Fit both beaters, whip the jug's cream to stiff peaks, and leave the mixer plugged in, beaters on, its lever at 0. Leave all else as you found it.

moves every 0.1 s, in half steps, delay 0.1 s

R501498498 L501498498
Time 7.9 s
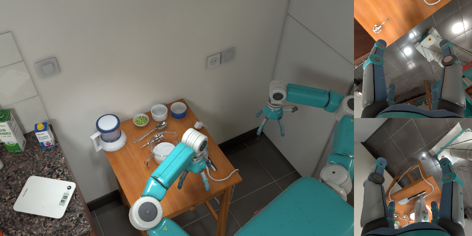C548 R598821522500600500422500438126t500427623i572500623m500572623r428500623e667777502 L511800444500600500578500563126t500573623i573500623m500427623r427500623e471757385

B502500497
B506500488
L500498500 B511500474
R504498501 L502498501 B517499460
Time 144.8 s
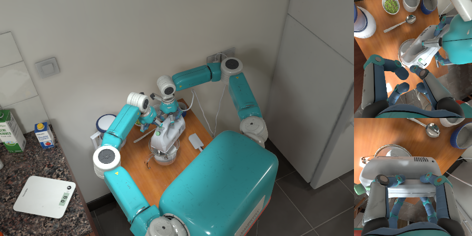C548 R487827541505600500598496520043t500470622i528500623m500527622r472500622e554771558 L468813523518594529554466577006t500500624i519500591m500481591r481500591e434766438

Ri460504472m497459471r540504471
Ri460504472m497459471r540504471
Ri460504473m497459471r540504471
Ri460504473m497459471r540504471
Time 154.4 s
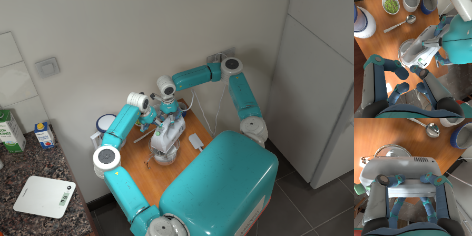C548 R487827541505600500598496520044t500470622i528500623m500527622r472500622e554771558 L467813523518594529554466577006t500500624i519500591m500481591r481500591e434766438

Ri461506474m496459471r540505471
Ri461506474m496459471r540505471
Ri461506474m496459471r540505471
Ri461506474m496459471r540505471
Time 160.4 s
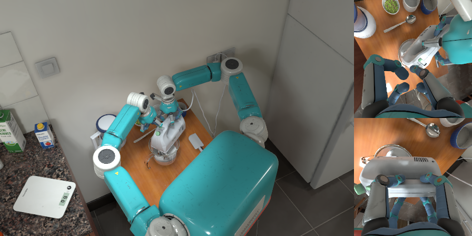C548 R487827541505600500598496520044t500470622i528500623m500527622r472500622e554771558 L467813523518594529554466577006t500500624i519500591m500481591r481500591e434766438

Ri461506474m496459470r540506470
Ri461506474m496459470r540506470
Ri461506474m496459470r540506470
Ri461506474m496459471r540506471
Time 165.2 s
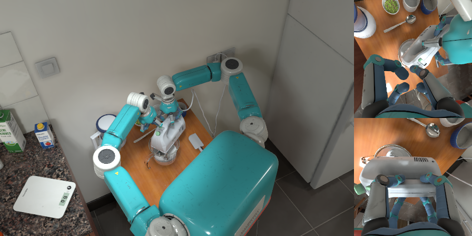C548 R487827541505600500598496520044t500470622i528500623m500527622r472500621e554771558 L467813523518594529554466577006t500500624i519500591m500481591r481500591e434766438

Ri462507475m496460471r540506471
Ri462507475m496460471r540506471
Ri462507475m496460471r540506471
Ri462507474m496460471r540506471
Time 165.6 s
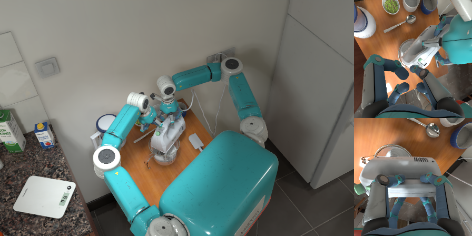C548 R487827541505600500598496520044t500470622i528500623m500527622r472500621e554771558 L468813523518594529554466577006t500500624i519500591m500481591r481500591e434766438

Ri462507474m496460471r540506471
Ri462507474m496460471r540506470
Ri462507474m496460471r540506470
Ri462507475m496460471r540506471
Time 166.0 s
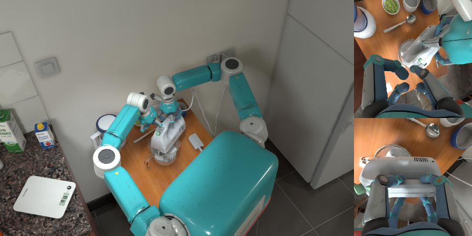C548 R487827541505600500598496520044t500470622i528500623m500527622r472500621e554771558 L467813523518594529554466577006t500500624i519500591m500481591r481500591e434766438

Ri462507474m496460471r540506471
Ri462507474m496460471r540506471
Ri462507475m496460471r540506471
Ri462507474m496460471r540506470
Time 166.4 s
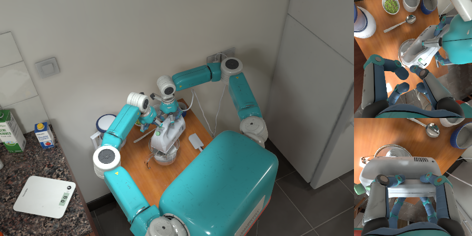C548 R487827541505600500598496520044t500470622i528500623m500527622r472500621e554771558 L468813523518594529554466577006t500500624i519500591m500481591r481500591e434766438

Ri462507474m496460471r540506470
Ri462507474m496460471r540506471
Ri462507474m496460471r540506471
Ri462507474m496460471r540506471
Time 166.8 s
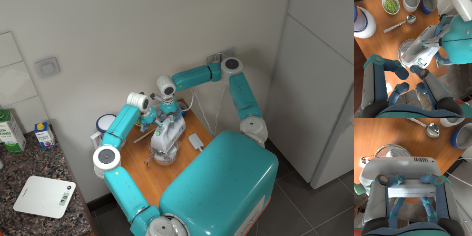C548 R487827541505600500598496520044t500470622i528500623m500527622r472500621e554771558 L468813523518594529554466577006t500500624i519500591m500481591r481500591e434766438

Ri462507474m496460471r540506471
Ri462507474m496460471r540506471
Ri462507474m496460471r540506471
Ri462507474m496460471r540506471
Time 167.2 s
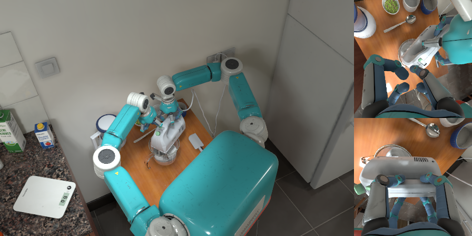C548 R487827541505600500598496520044t500470622i528500623m500527622r472500621e554771558 L467813523518594529554466577006t500500624i519500591m500481591r481500591e434766438

Ri462507474m496460471r540506471
Ri462507474m496460471r540506471
Ri462507474m496460471r540506471
Ri462507474m496460471r540506471
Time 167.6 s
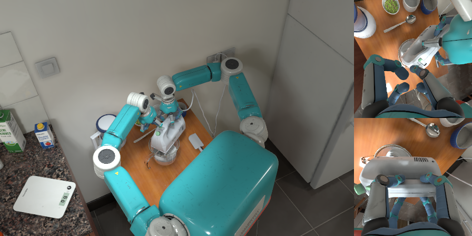C548 R487827541505600500598496520044t500470622i528500623m500527622r472500621e554771558 L468813523518594529554466577006t500500624i519500591m500481591r481500591e434766438

Rt499523491i462507474m496460471r540506471
Rt499523491i462507474m496460471r540506471
Ri462507474m495460471r540506471
Rt499523490i462507474m495460471r540506471
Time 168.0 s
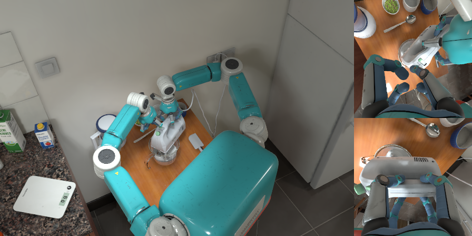C548 R487827541505600500598496520044t500470622i528500623m500527622r472500621e554771558 L468813523518594529554466577006t500500624i519500591m500481591r481500591e434766438

Rt499523490i462507474m495460471r540506471
Rt499523490i462507474m495460471r540506471
Ri462507474m495460471r540506471
Ri462507474m495460471r540506470
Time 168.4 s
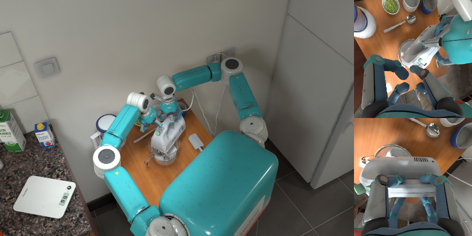C548 R487827541505600500598496520044t500470622i528500623m500527622r472500621e554771558 L468813523518594529554466577006t500500624i519500591m500481591r481500591e434766438

Ri462507474m495460471r540506470
Ri462507474m495460471r540506471
Ri462507474m495460471r540506471
Ri462507474m495460471r540506471
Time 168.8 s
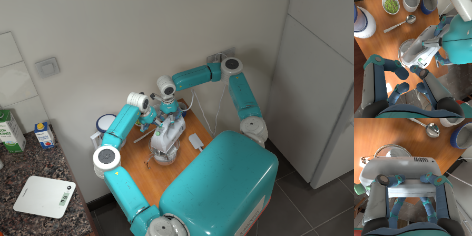C548 R487827541505600500598496520044t500470622i528500623m500527622r472500621e554771558 L467813523518594529554466577006t500500624i519500591m500481591r481500591e434766438

Ri462507474m495460471r540506471
Ri462507474m495460471r540506470
Ri462507474m495460471r540506471
Ri462507474m495460471r540506471
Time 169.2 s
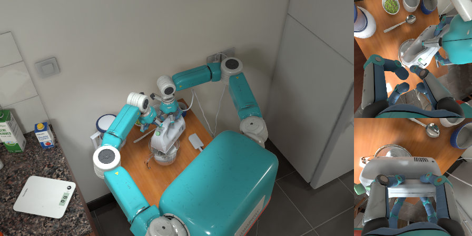C548 R487827541505600500598496520044t500470622i528500623m500527622r472500621e554771558 L467813523518594529554466577006t500500624i519500591m500481591r481500591e434766438

Ri462507474m495460471r540506471
Ri462507474m495460471r540506471
Ri462507474m495460471r540506471
Ri462507474m495460471r540506471
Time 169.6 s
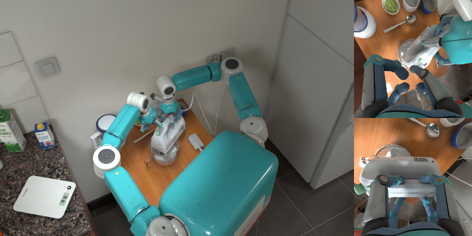C548 R487827541505600500598496520044t500470622i528500623m500527622r472500621e554771558 L468813523518594529554466577006t500500624i519500591m500481591r481500591e434766438

Ri462507474m495460471r540506470
Ri462507474m495460471r540506470
Ri462507474m495460471r540506471
Ri462507474m495460471r540506471
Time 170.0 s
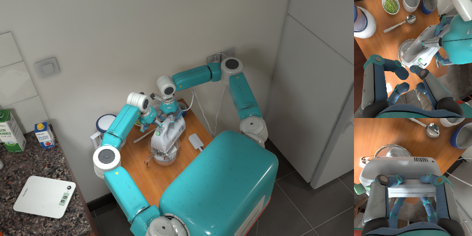C548 R487827541505600500598496520044t500470622i528500623m500527622r472500621e554771558 L467813523518594529554466577006t500500624i519500591m500481591r481500591e434766438

Ri462507474m495460471r540506471
Ri462507474m495460471r540506471
Ri462507474m495460471r540506471
Ri462507474m495460471r540506471
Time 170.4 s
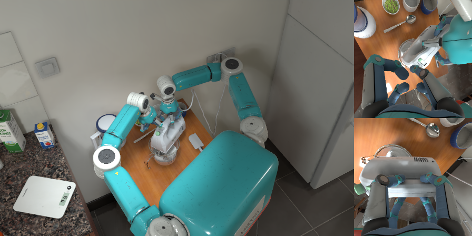C548 R487827541505600500598496520044t500470622i528500623m500527622r472500621e554771558 L468813523518594529554466577006t500500624i519500591m500481591r481500591e434766438

Ri462507474m495460471r540506471
Ri462507474m495460471r540506471
Ri462507474m495460471r540506471
Ri462507474m495460471r540506471
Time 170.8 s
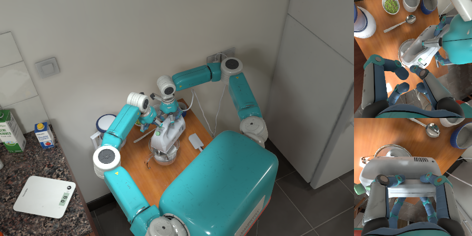C548 R487827541505600500598496520044t500470622i528500623m500527622r472500621e554771558 L468813523518594529554466577006t500500624i519500591m500481591r481500591e434766438

Ri462507474m495460471r540506471
Ri462507474m495460471r540506471
Ri462507474m495460471r540506471
Ri462507474m495460471r540506471
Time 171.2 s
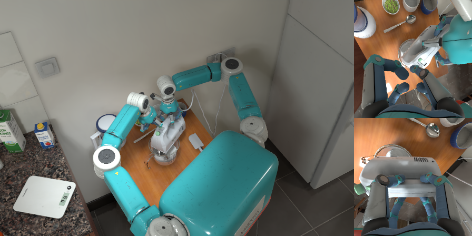C548 R487827541505600500598496520044t500470622i528500623m500527622r472500621e554771558 L468813523518594529554466577006t500500624i519500591m500481591r481500591e434766438

Ri462507474m495460471r540506471
Ri462507474m495460471r540506471
Ri462507474m495460471r540506471
Ri462507474m495460471r540506471
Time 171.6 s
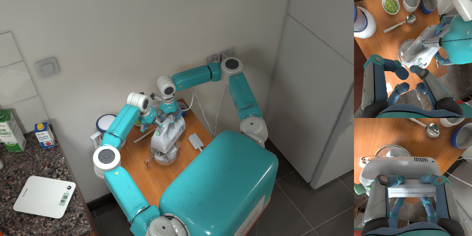C548 R487827541505600500598496520044t500470622i528500623m500527622r472500621e554771558 L468813523518594529554466577006t500500624i519500591m500481591r481500591e434766438

Ri462507474m495460471r540506471
Ri462507474m495460471r540506471
Ri462507474m495460471r540506471
Ri462507474m495460471r540506471
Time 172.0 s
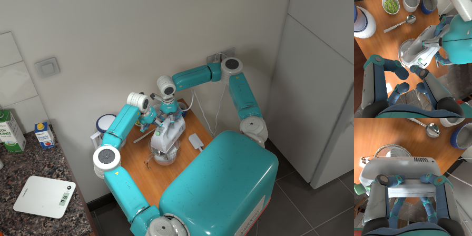C548 R487827541505600500598496520044t500470622i528500623m500527622r472500621e554771558 L468813523518594529554466577006t500500624i519500591m500481591r481500591e434766438

Ri462507474m495460471r540506471
Ri462507474m495460471r540506471
Ri462507474m495460471r540506471
Ri462507474m495460471r540506471
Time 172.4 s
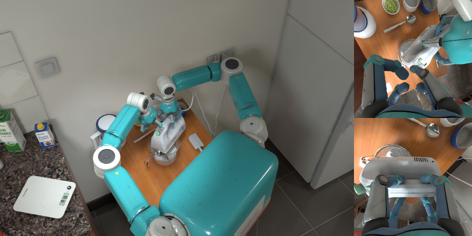C548 R487827541505600500598496520044t500470622i528500623m500527622r472500621e554771558 L468813523518594529554466577006t500500624i519500591m500481591r481500591e434766438

Ri462507474m495460471r540506471
Ri462507474m495460471r540506471
Ri462507474m495460471r540506471
Ri462507474m495460471r540506471
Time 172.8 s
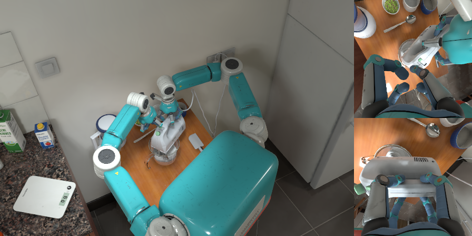C548 R487827541505600500598496520044t500470622i528500623m500527622r472500621e554771558 L468813523518594529554466577006t500500624i519500591m500481591r481500591e434766438

Ri462507474m495460471r540506471
Ri462507474m495460471r540506471
Ri462507474m495460471r540506471
Ri462507474m495460471r540506471
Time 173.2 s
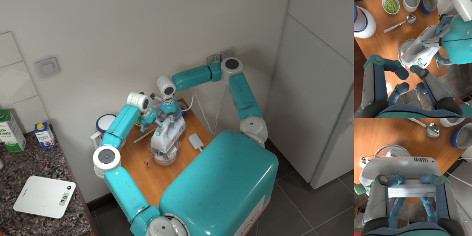C548 R487827541505600500598496520044t500470622i528500623m500527622r472500621e554771558 L468813523518594529554466577006t500500624i519500591m500481591r481500591e434766438

Ri462507474m495460471r540506471
Ri462507474m495460471r540506471
Ri462507474m495460471r540506471
Ri462507474m495460471r540506471
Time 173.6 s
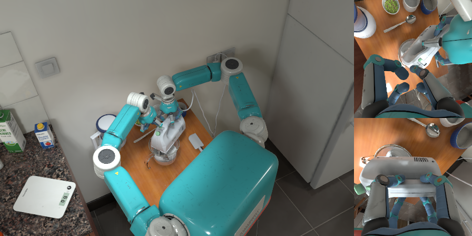C548 R487827541505600500598496520044t500470622i528500623m500527622r472500621e554771558 L467813523518594529554466577006t500500624i519500591m500481591r481500591e434766438

Ri462507474m495460471r540506471
Ri462507474m495460471r540506471
Ri462507474m495460471r540506471
Ri462507474m495460471r540506471
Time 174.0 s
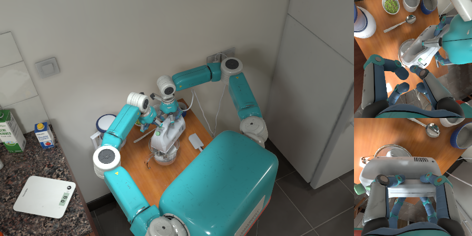C548 R487827541505600500598496520044t500470622i528500623m500527622r472500621e554771558 L467813523518594529554466577006t500500624i519500591m500481591r481500591e434766438

Ri462507474m495460471r540506471
Ri462507474m495460471r540506471
Ri462507474m495460471r540506471
Ri462507474m495460471r540506471
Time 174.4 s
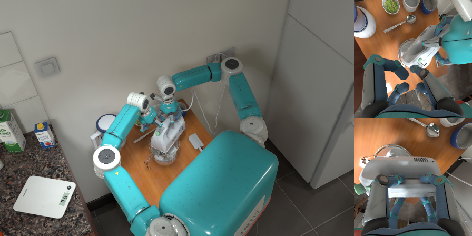C548 R487827541505600500598496520044t500470622i528500623m500527622r472500621e554771558 L468813523518594529554466577006t500500624i519500591m500481591r481500591e434766438

Ri462507474m495460471r540506471
Ri462507474m495460471r540506471
Ri462507474m495460471r540506471
Ri462507474m495460471r540507471
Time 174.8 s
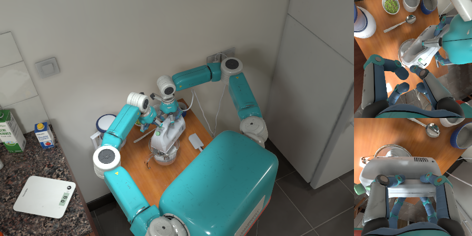C548 R487827541505600500598496520044t500470622i528500623m500527622r472500621e554771558 L467813523518594529554466577006t500500624i519500591m500481591r481500591e434766438

Rt499523491i462507474m495460472r540507471
Rt499523491i462507474m495460472r540507471
Ri462507474m495460471r540507471
Ri462507474m495460471r540507471
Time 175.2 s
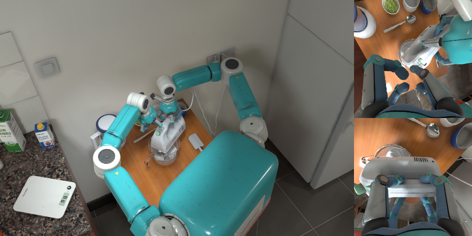C548 R487827541505600500598496520044t500470622i528500623m500527622r472500621e554771558 L467813523518594529554466577006t500500624i519500591m500481591r481500591e434766438

Rt499523490i462507474m495460471r540507471
Rt499523490i462507474m495460471r540507471
Ri462507474m495460471r540507471
Ri462507474m495460471r540507471
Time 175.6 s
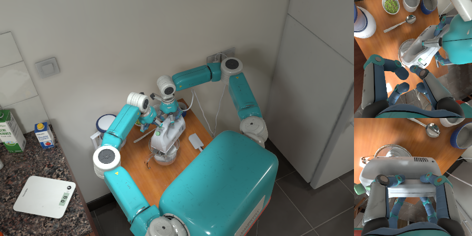C548 R487827541505600500598496520044t500470622i528500623m500527622r472500621e554771558 L468813523518594529554466577006t500500624i519500591m500481591r481500591e434766438

Ri462507474m495460472r540507471
Ri462507474m495460472r540507471
Ri462507474m495460471r540507471
Ri462507474m495460471r540507471
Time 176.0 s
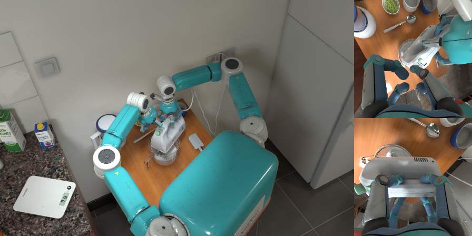C548 R487827541505600500598496520044t500470622i528500623m500527622r472500621e554771558 L468813523518594529554466577006t500500624i519500591m500481591r481500591e434766438

Ri462507474m495460472r540507471
Rt499523491i462507474m495460472r540507471
Rt499523491i462507474m495460472r540507471
Ri462507474m495460471r540507471
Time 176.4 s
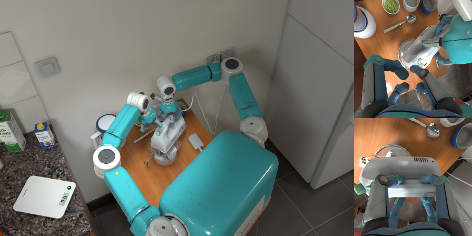C548 R487827541505600500598496520044t500470622i528500623m500527622r472500621e554771558 L467813523518594529554466577006t500500624i519500591m500481591r481500591e434766438

Ri462507474m495460471r540507471
Rt499523490i462507474m495460471r540507471
Rt499523490i462507474m495460471r540507471
Ri462507474m495460471r540507471
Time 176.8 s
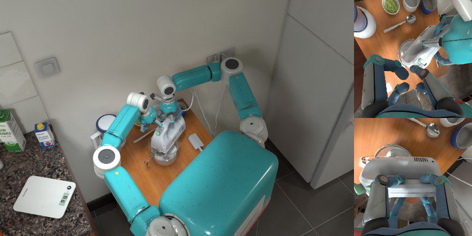C548 R487827541505600500598496520044t500470622i528500623m500527622r472500621e554771558 L468813523518594529554466577006t500500624i519500591m500481591r481500591e434766438

Ri462507474m495460472r540507471
Ri462507474m495460472r540507471
Ri462507474m495460472r540507471
Rt499523491i462507474m495460472r540507471
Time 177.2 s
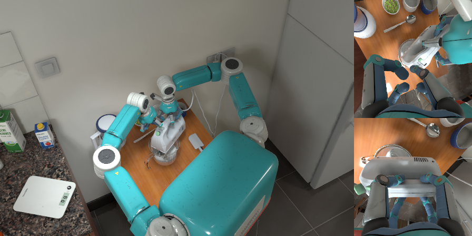C548 R487827541505600500598496520044t500470622i528500623m500527622r472500621e554771558 L468813523518594529554466577006t500500624i519500591m500481591r481500591e434766438

Rt499523491i462507474m495460472r540507471
Ri462507474m495460472r540507471
Ri462507474m495460472r540507471
Rt499523490i462507474m495460471r540507471
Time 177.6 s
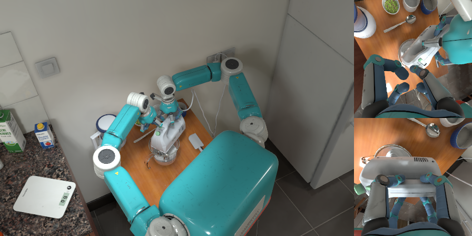C548 R487827541505600500598496520044t500470623i528500623m500527622r472500621e554771558 L468813523518594529554466577006t500500624i519500591m500481591r481500591e434766438

Rt499523490i462507474m495460472r540507471
Ri462507474m495460472r540507471
Ri462507474m495460472r540507471
Ri462507474m495460472r540507471
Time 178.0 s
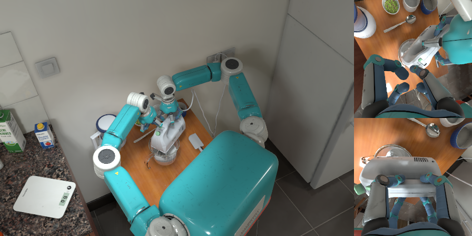C548 R487827541505600500598496520044t500470622i528500623m500527622r472500621e554771558 L468813523518594529554466577006t500500624i519500591m500481591r481500591e434766438

Ri462507474m495460472r540507471
Rt499523491i462507474m495460472r540507471
Rt499523491i462507474m495460472r540507471
Ri462507474m495460472r540507471
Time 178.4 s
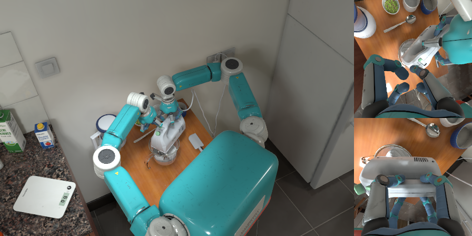C548 R487827541505600500598496520044t500470622i528500623m500527622r472500621e554771558 L467813523518594529554466577006t500500624i519500591m500481591r481500591e434766438

Ri462507474m495460472r540507471
Rt499523490i462507474m495460472r540507471
Rt499523490i462507474m495460472r540507471
Rt499523490i462507474m495460472r540507471
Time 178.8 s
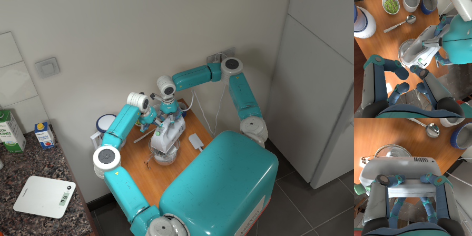C548 R487827541505600500598496520044t500470622i528500623m500527622r472500621e554771558 L468813523518594529554466577006t500500624i519500591m500481591r481500591e434766438

Ri462507474m495460472r540507471
Ri462507474m495460472r540507471
Ri462507474m495460472r540507471
Ri462507474m495460472r540507471
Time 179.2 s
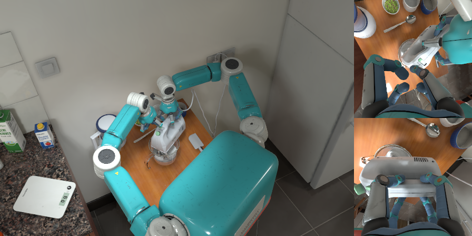C548 R487827541505600500598496520044t500470622i528500623m500527622r472500621e554771558 L468813523518594529554466577006t500500624i519500591m500481591r481500591e434766438

Rt499523491i462507474m495460472r540507471
Rt499523491i462507474m495460472r540507471
Ri462507474m495460472r540507471
Rt499523490i462507474m495460472r540507471
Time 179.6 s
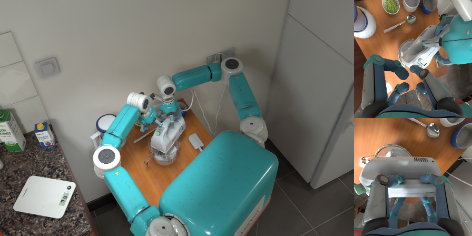C548 R487827541505600500598496520044t500470622i528500623m500527622r472500621e554771558 L467813523518594529554466577006t500500624i519500591m500481591r481500591e434766438

Rt499523490i462507474m495460472r540507471
Rt499523490i462507474m495460472r540507471
Ri462507474m495460472r540507471
Ri462507474m495460472r540507471
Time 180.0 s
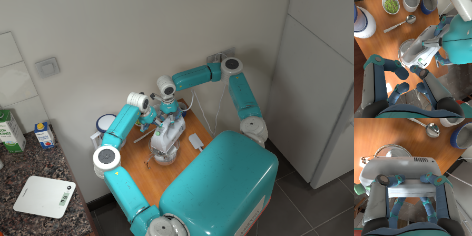C548 R487827541505600500598496520044t500470622i528500623m500527622r472500621e554771558 L468813523518594529554466577006t500500624i519500591m500481591r481500591e434766438

Rt499523491i462507474m495460472r540507472
Rt499523491i462507474m495460472r540507472
Ri462507474m495460472r540507471
Ri462507474m495460472r540507471
